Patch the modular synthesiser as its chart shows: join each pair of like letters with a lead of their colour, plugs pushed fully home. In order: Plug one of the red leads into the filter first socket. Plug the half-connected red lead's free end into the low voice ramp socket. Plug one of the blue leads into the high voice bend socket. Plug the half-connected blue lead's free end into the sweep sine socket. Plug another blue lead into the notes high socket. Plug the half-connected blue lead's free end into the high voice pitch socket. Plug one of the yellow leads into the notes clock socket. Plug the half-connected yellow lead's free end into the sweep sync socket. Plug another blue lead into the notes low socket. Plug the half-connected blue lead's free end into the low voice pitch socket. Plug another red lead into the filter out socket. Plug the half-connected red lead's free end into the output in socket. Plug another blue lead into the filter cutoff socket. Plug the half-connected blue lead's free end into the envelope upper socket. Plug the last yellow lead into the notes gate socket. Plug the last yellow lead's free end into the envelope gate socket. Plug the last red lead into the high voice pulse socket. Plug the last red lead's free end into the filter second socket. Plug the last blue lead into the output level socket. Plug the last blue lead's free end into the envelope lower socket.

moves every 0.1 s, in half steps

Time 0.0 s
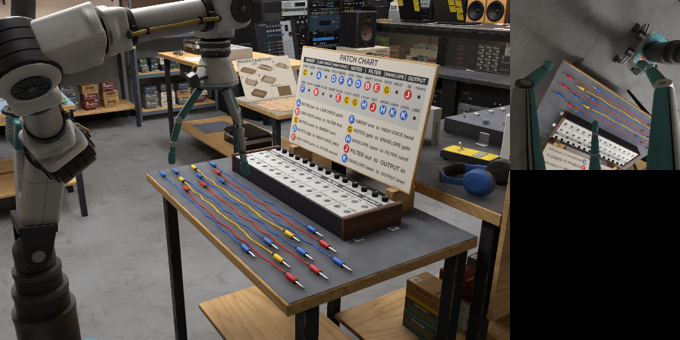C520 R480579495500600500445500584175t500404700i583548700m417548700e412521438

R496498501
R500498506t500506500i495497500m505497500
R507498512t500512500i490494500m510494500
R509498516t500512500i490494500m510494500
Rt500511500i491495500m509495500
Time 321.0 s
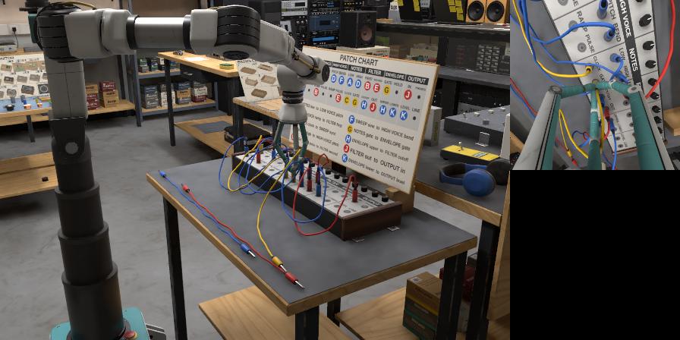C520 R525626606500600501593500463002t500496699i508504699m491503699e489520532

R501498497t500493500i501502499m499502499
R499490498t500486500i507505500m493506500
R499472498t500486501i508507501m491507501
R497450499i508506501m492506501
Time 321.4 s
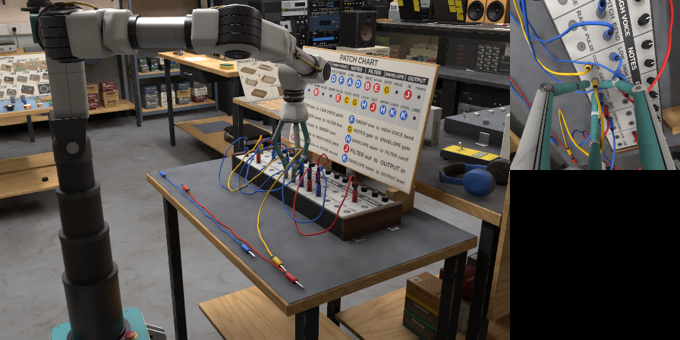C520 R526624606500600500593500463023t500481699i515509699m484509699e488520531

R494422496t500498500i503502500m497502500
R490400491i501500500
R481388473499504498500t500501500m501500500
R472390451499510496500
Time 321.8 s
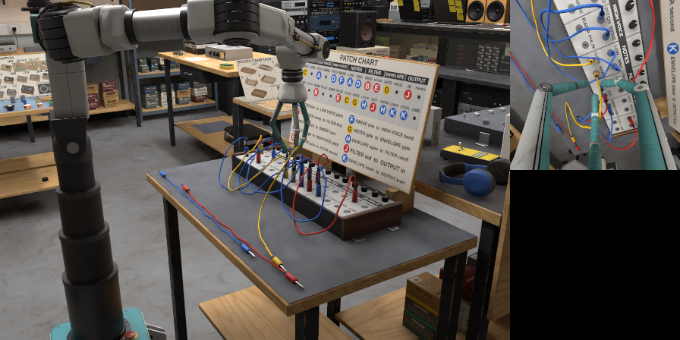C520 R524608603501600500593499462026t500481699i517510699m483510699e487512526

R462412433496522491500
R457436427494532485500e470448421
R455458426493540483500
R455472426493542481500
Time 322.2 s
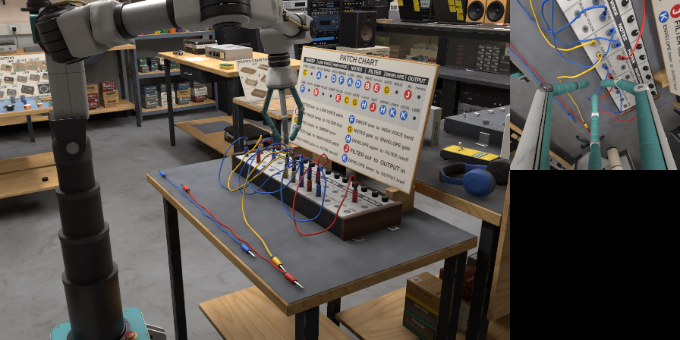C520 R519597591509600497584491446026t500481699i517510699m483510699e483503513

R457480425494544481500
R457486425494544479500
R459492424494544479500
R459496424492544480500
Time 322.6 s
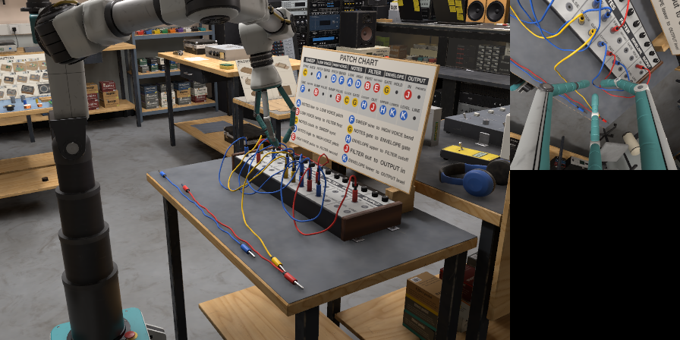C520 R513596579519598492568481430026t500481699i517510699m483510699e478500503

R460498423493546481500
R462500423494546481500e473496455
R465504424494546479500
R467506423494544479500
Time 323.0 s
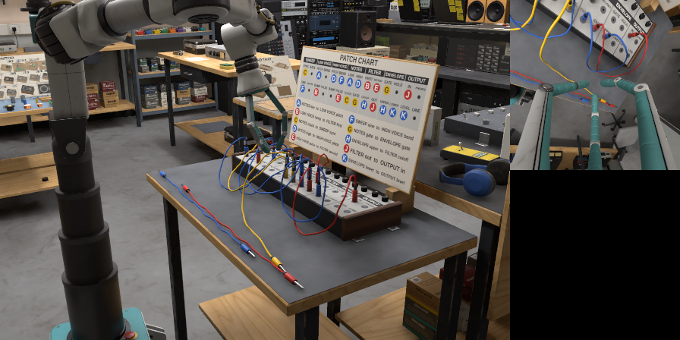C520 R508596565526595482545472415026t500481699i517510699m483510699e473499495

R471510423492544480500
R473514422493544481500
R477518421494544479500e480532461
R479520422494544479500e481536463
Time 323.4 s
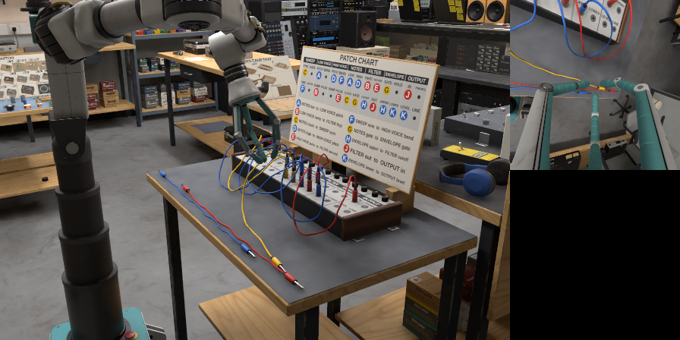C520 R504598549532590470515464408026t500481699i517510699m483510699e470501489

R484524422494546479500e482538462
R489528425494546479500e485532469
R496534426494546479500e489528478
R500540426492544480500
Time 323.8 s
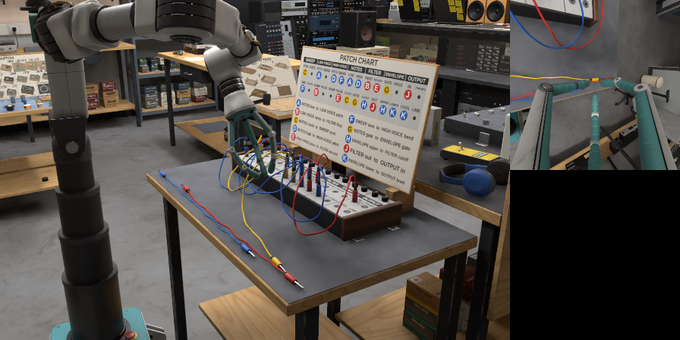C520 R503603535533585459486461409026t500481699i517510699m483510699e468506485

R505544431492544480500
R506550435494544479500
R511556442494544479500
R513562447494544479500
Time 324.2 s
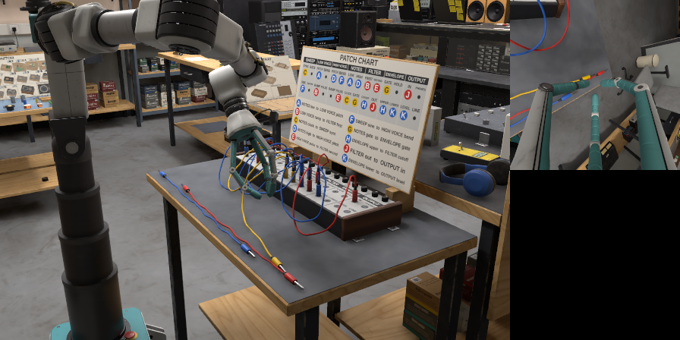C520 R504611525531580449462461416026t500481699i517510699m483510699e469511484

R514570454494544479500
R514576460494542479500
R513590467494536481500e528546536
R511598474496528484500e524554533
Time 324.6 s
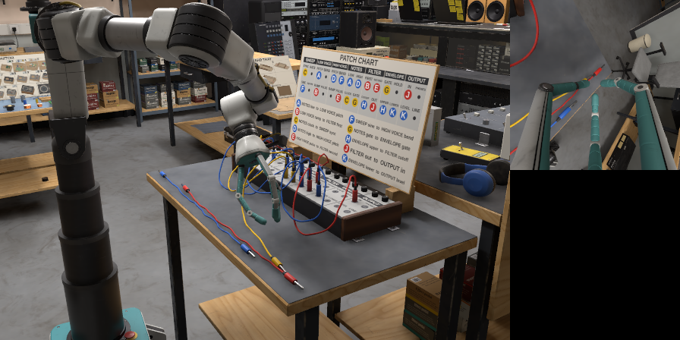C520 R507625516526574438436464431026t500481699i517510699m483510699e473518490

R506594483498518490500e514564524
R504580490
R499552496
hold
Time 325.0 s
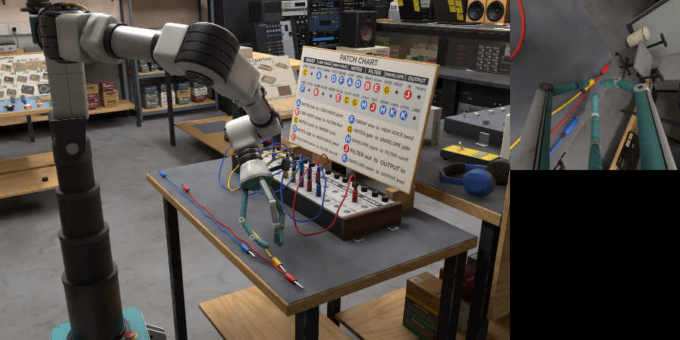C520 R508638514524573436431466436026t500481699i517510699m483510699e475527494

hold
hold
hold
R501510491500498500500
R503524481500496500500
